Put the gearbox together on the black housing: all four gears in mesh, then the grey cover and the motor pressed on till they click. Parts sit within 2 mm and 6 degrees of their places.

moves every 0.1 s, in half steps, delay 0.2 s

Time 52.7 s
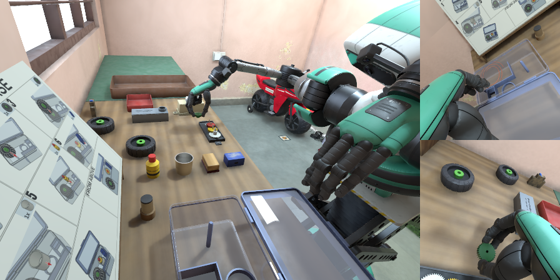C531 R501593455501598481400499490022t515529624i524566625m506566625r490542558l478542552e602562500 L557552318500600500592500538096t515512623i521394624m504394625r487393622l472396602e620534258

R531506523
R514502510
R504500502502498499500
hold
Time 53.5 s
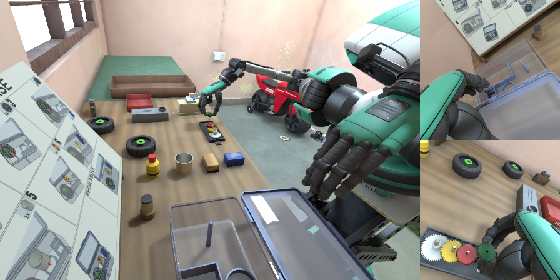C531 R509595461503598481401500484022t515529624i524566625m506566625r490542558l478542552e611564498 L557552318500600500592500538096t515512623i521394624m504394625r487393622l472396602e620534258

R498510501
R498506501
R498506501
R500506500
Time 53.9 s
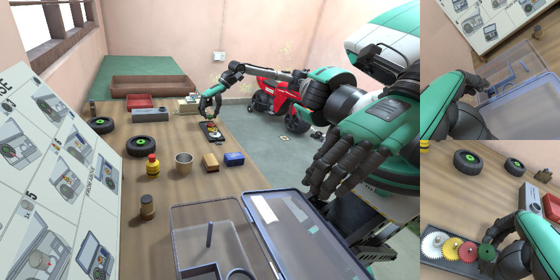C531 R509598461504598482401500483022t515529624i524566625m506566625r490542558l478542552e611564498 L557552318500600500592500538096t515512623i521394624m504394625r487393622l472396602e620534258

hold
R500502500
hold
hold
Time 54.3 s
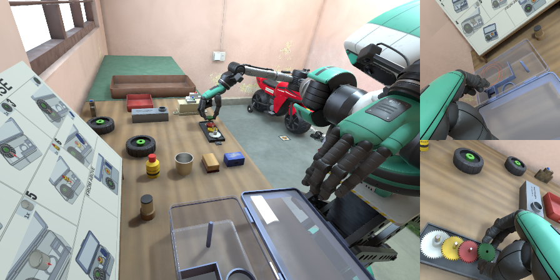C531 R509599461503598482401500483022t515529624i524566625m506566625r490542558l478542552e611564498 L557552318500600500592500538096t515512623i521394624m504394625r487393622l472396602e620534258

hold
R500514500
R500526500
R502524499
